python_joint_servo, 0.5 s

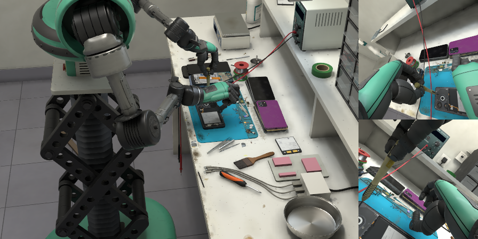R joints 18 20 -73 93 122 55 -87, 429 51 816, 61 12 -79, 77 16 62, 16, tips 17 25 106, 17 68 107, 6 44 74, -10 41 66, -21 39 60. L joints 30 43 -67 129 1 -105 98, 361 141 893, 6 4 -100, -84 -54 -7, 5, tips 16 -38 124, 24 -57 125, 6 -58 125, -10 -43 56, -22 -42 51. Torso joints 343. Base. Camera 75 -1509 1888, 9 81 -58, 99 -12 -1
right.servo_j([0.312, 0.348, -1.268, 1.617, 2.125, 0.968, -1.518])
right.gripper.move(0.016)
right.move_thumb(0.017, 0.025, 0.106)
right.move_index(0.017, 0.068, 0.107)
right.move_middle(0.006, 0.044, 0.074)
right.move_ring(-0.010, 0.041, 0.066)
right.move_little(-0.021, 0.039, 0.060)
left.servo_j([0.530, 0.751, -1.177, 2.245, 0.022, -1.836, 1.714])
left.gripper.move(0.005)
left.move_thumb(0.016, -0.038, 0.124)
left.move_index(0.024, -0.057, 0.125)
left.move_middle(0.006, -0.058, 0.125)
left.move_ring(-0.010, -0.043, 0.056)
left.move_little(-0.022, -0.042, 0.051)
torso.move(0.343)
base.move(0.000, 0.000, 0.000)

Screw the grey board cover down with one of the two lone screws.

right.servo_j([0.312, 0.347, -1.269, 1.617, 2.125, 0.969, -1.519])
right.move_thumb(0.017, 0.025, 0.107)
right.move_index(0.017, 0.068, 0.108)
left.servo_j([0.537, 0.871, -1.203, 2.306, 0.033, -1.632, 1.583])
left.gripper.move(0.000)
left.move_thumb(0.016, -0.048, 0.120)
left.move_index(0.023, -0.052, 0.123)
left.move_middle(0.006, -0.053, 0.123)
left.move_ring(-0.011, -0.042, 0.057)
left.move_little(-0.021, -0.041, 0.051)
